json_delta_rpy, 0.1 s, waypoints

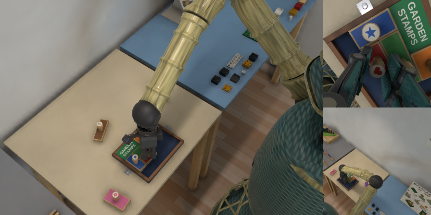R 550 130 59, 0 2 -100, 55 -84 -1, 27. Camera 246 648 1170, 25 -52 -81, -90 -44 0

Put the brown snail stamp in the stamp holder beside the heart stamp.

{"arm": {"position": {"x": 1.6, "y": -0.6, "z": 37.3}, "rotation": {"roll": -0.5, "pitch": 0.2, "yaw": 0.0}}}
